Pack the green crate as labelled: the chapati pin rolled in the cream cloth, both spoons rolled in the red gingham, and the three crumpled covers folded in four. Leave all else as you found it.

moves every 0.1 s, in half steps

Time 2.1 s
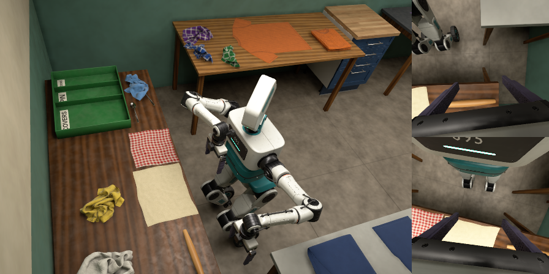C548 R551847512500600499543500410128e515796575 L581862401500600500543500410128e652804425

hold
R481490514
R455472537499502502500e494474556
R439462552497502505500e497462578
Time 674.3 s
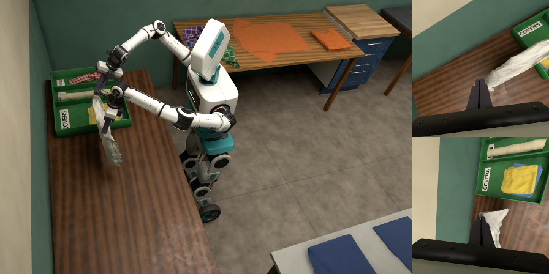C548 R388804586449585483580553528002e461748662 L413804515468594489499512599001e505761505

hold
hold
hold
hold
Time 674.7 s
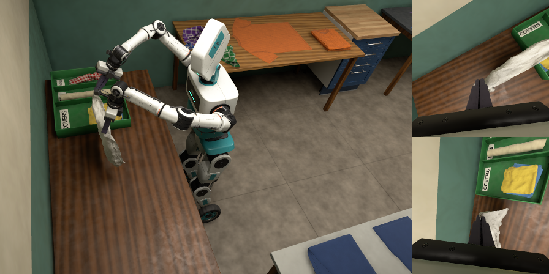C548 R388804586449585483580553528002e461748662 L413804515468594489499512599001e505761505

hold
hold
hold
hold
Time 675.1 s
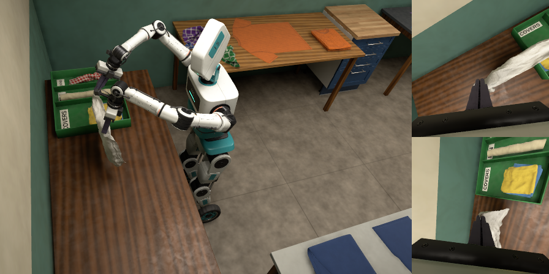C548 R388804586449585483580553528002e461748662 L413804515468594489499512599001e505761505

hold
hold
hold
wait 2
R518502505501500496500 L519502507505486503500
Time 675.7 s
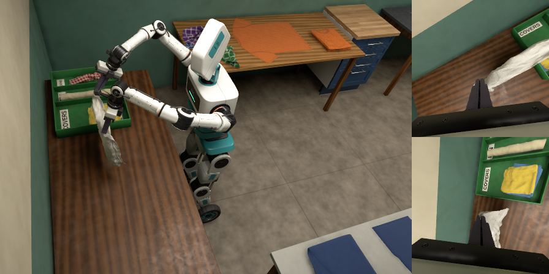C548 R388804586449585483580553528002e461748662 L413804515468594489499512599001e505761505

R536504508 L535502512509472503500
R543502510501500496500 L541502512511468503500
R543502510502500493500 L541502512511468503500
R541504511502500493500 L540504513511468503500e531486478
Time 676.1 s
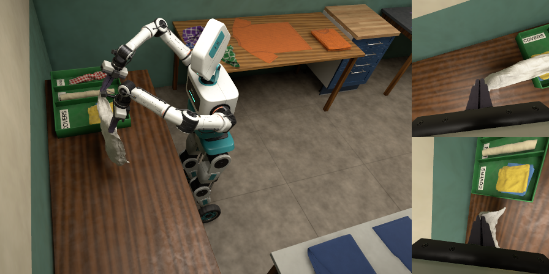C548 R397805588453586484582550528002e463746666 L421805518468594488476504597001e511759498

R541504511503500495500 L540506513513466502500e530486481
R541502511503498495500 L540502513514466504500
R540502509502500493500 L539504511512468505500
R540504509502500493500 L540504513511468503500
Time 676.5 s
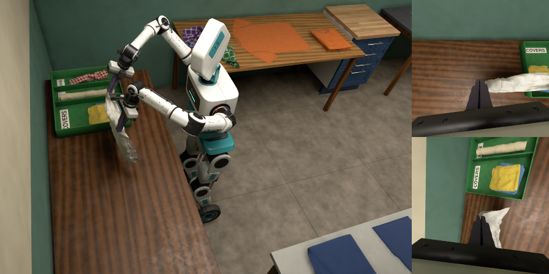C548 R406806591456588485583547529002e466745669 L430806520467594489452493588001e518757493

R540506509503500495500 L540504513511466503500
R541504511503500495500 L540502513511466503500
R541502511502500493500 L540504513513466502500e525488492
R541504511502500493500 L540504513513466502500
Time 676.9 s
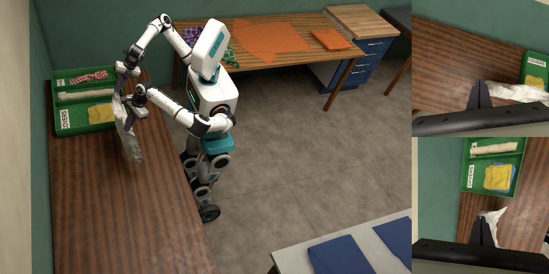C548 R415807593459590486585543530002e468743673 L439807523467594489432485571001e523755491

R541504511503500495500 L539502511511468503500
R541504511503500495500e516490510 L539504511511468503500
R541504511502500493500 L541504512511466501500
R541504512502500493500 L541504511511466501500
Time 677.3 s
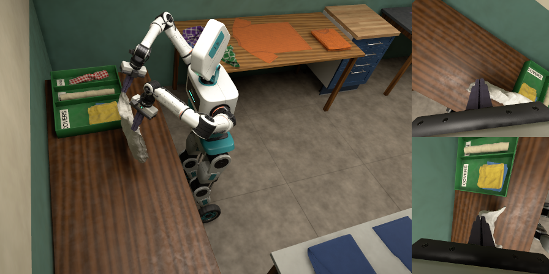C548 R424808595463592487587539531002e471742675 L448807526468594489416477550001e529753488

R541504512503500495500 L541504511513466500500
R541504511502500493500 L541504511513466500500e524490495
R541504511 L541504512511466501500
R541504512503500495500 L541502512511466501500
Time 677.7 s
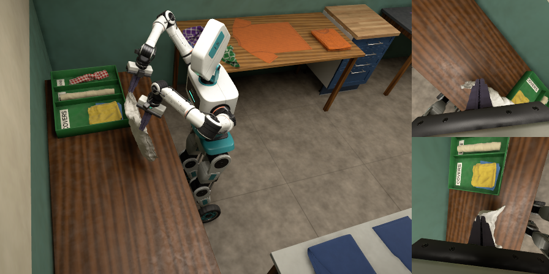C548 R433808598466593489588536531002e473741678 L457808528469595489407473525001e534751487

R541504512502500493500 L543504512512468498500
R541504511502500493500 L541504511513468500500
R541504512503500495500 L541504511511466501500
R541502512503500495500 L541504511511466501500e525490499
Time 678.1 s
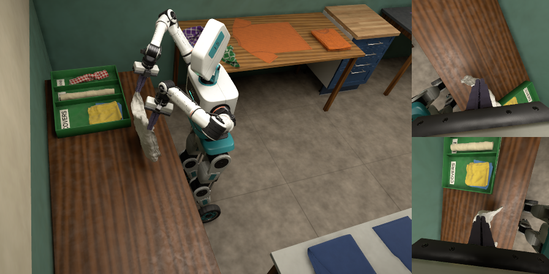C548 R443809600469595490589532531002e476740681 L466809531471595490404471498001e539751485

R543502512502500493500 L541504512513466500500e527490498
R541504512502500493500 L541504512513466500500e525494499
R538504509 L539504511510470499500
R523502506501500496500 L525502505506482498500
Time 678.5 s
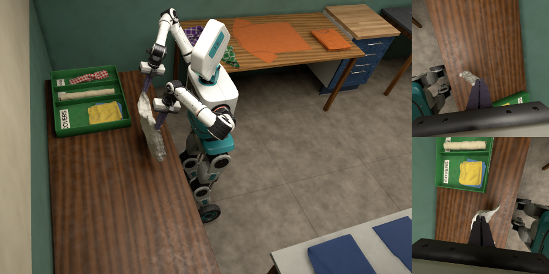C548 R452810603473596491590529532002e478739683 L476810533473596491408472471001e545749485

L509500501502494499500
R500502500
hold
hold
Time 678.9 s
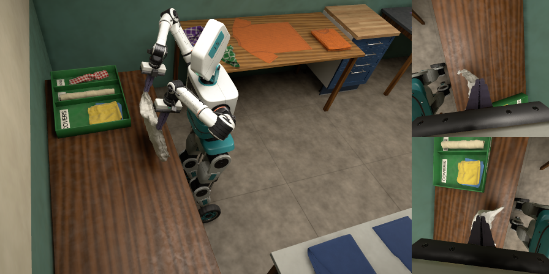C548 R453810603474596491591527532002e478740683 L477810534474596491409472469001e546749485

hold
hold
hold
hold
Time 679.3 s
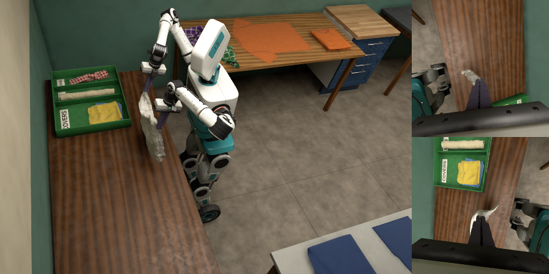C548 R453810603474596491591527532002e478740683 L477810534474596491409472469001e545749485

hold
hold
hold
hold
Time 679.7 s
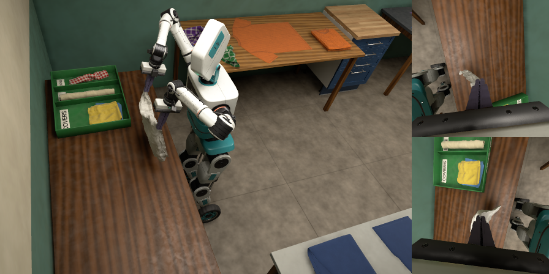C548 R453810603474596491591527532002e478740683 L477810534474596491409472469001e545749485

hold
hold
hold
hold
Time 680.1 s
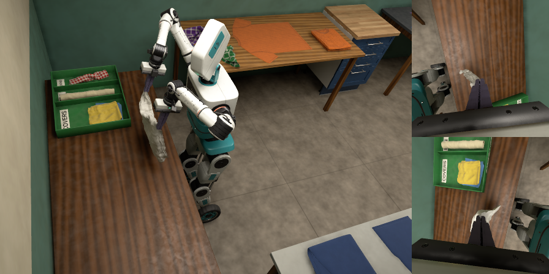C548 R453810603474596491591527532002e478740683 L477810534474596491409472469001e545749485

hold
hold
hold
hold
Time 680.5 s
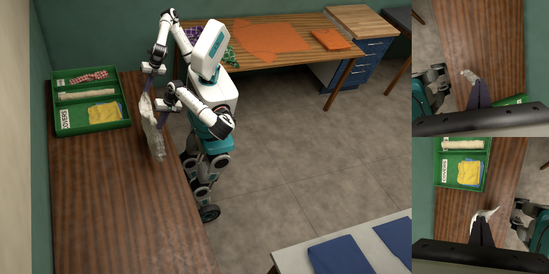C548 R453810603474596491591527532002e478740683 L477810534474596491409472469001e545749485

hold
hold
hold
hold
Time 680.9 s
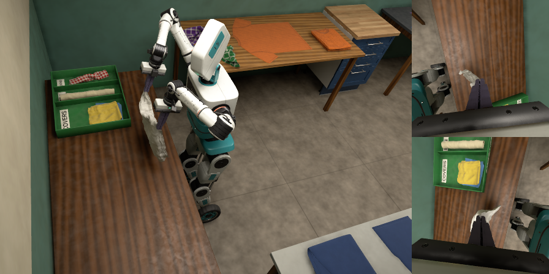C548 R453810603474596491591527532002e478740683 L477810534474596491409472469001e545749485

hold
R493524498 L493524498
R488548495501500498500 L486548496501498498500
R486556494 L486556494
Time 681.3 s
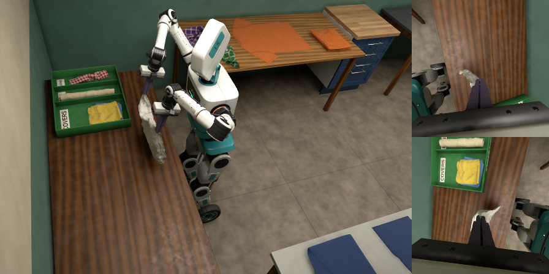C548 R451817602475597492591526532002e476741682 L475817533475596491409474468001e543751484

R486556494501500498500e483506486 L486554494501500498500e482512495
R486554496501500498500 L486554496501500498500e482512495
R484554496 L484554495501500498500e478514496
R472554492 L472554490500500500500e476516497
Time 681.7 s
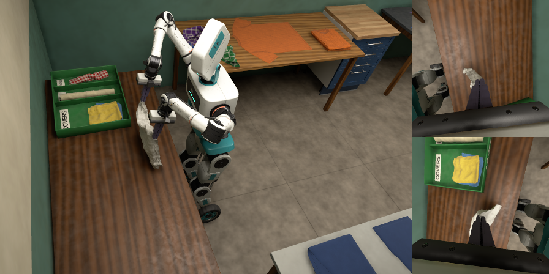C548 R447829601477597493591525532002e471743678 L471829532477597492408476468001e539754483

R460550485498500501500 L460550485499500502500e473516500
R453548483497500503500 L455548484499500504500
R454548485497500505500 L454548485499500504500
R455548484499500504500 L453546483499500504500
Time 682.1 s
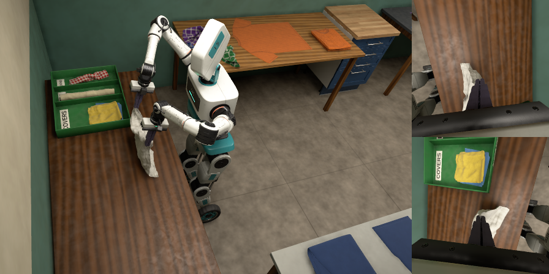C548 R437840598475596491591527532002e465747673 L461840528475596491409473468001e532758483

R453548483499500504500 L453548483499500504500
R453548483 L453548483499500504500
R454548485499500504500 L454548485499500504500e469518507
R454548485497500505500 L454548485499500504500
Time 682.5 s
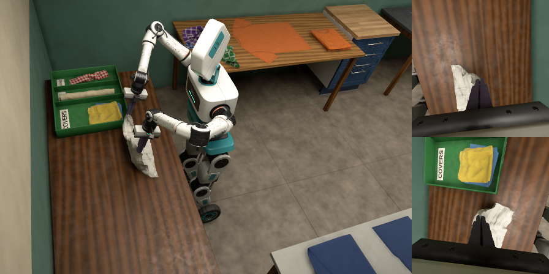C548 R427851594472596491590529532002e459752666 L450851525472596491410471469001e524763484

R455548484497500505500e471536482 L455546482497500505500
R455546484497500505500e466552492 L455546484498500507500
R455546484498500507500e465560496 L455546484498500507500
R455546484498500507500e466566500 L455546484498500507500
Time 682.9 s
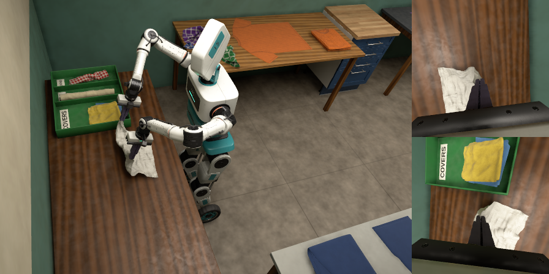C548 R417862590468594490589533531002e452763663 L440862521468594489411467469001e518769486

R455544484496500507500e469568501 L454544485499500509500e474538504
R454546485496500507500e475570501 L455544484499500509500e476548497
R454546485496500507500e478568496 L455544484498498507500e476544503
R455546484498500507500e484556490 L455546484496500507500
